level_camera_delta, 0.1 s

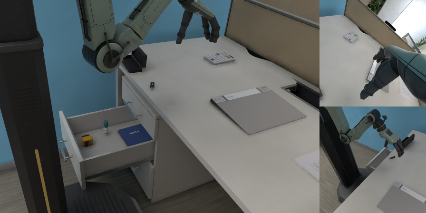R 163 390 1083, 0 100 0, 89 0 46, 115, tips 19 -13 148, 27 125 149, 5 126 150, -16 126 145. Camera 1394, 4 55 83, 100 -7 0

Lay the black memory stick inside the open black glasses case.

Rm500498500
